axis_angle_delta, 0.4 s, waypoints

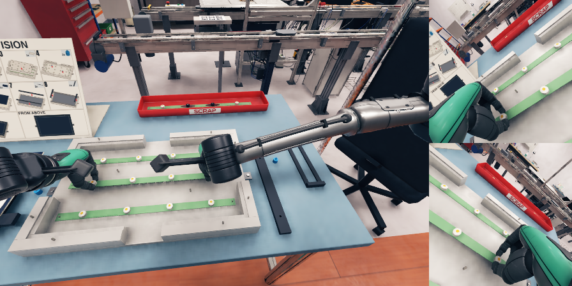R 430 -28 21, 3 0 -100, 100 0 3, 3, tips 15 33 124, 16 58 125, 6 44 64, -10 42 57, -22 41 52. L 432 269 23, 3 -1 -100, -100 0 -3, 3, tips 15 -33 124, 16 -58 126, 7 -45 64, -10 -42 57, -22 -41 52. Base. Head -6 40. Camera 132 -9 445, 69 -8 -72, -10 -99 1

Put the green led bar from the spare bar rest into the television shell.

right position: 0.0 0.0 -0.2; rotation: 0.43 -0.42 -0.80 0.1; gripper: 0.0; thumb: 0.1 0.8 -0.2; index: 0.1 -0.7 -0.2; middle: 0.0 0.0 0.1; ring: 0.0 -0.1 0.1; little: 0.0 0.0 0.1
left position: 0.0 0.0 -0.4; rotation: -0.74 0.24 -0.63 0.1; gripper: 0.0; thumb: 0.0 -0.9 -0.3; index: 0.1 0.8 -0.3; middle: 0.0 0.1 0.0; ring: 0.0 0.0 0.0; little: 0.1 0.1 0.1
base: 0.0 0.0 0.0
head: 0.1 -0.2
